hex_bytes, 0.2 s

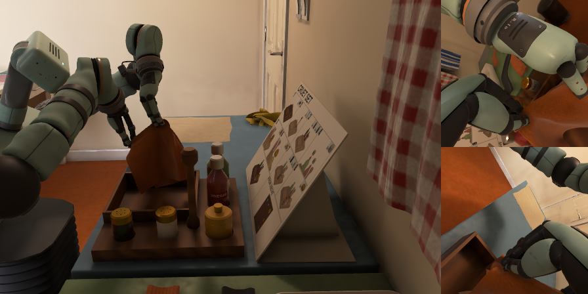R -229 317 842, 22 98 0, -1 0 100, 0, tips 11 38 104, 18 37 103, 2 45 107. L -152 268 842, 25 97 0, -1 0 100, 0, tips 14 -32 105, 16 -44 106, 4 -41 105. Base. Camera 482, -1 37 93, 100 2 0

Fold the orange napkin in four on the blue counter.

7E880C838801795801FFF800800800800800800800800800800800800800800800FFF800800800800800800800800800800800800
